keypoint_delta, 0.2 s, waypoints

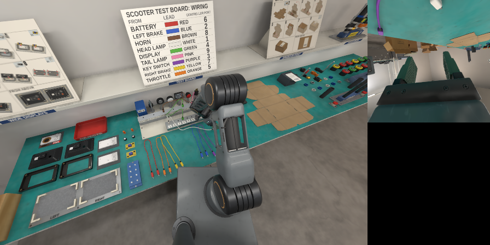R 217 638 443, 74 64 -18, 23 0 97, 60. Base. Head 0 55. Camera 1559, 0 82 57, 100 0 0

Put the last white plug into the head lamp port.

R498506497511498527496498489 B500500500 E499500
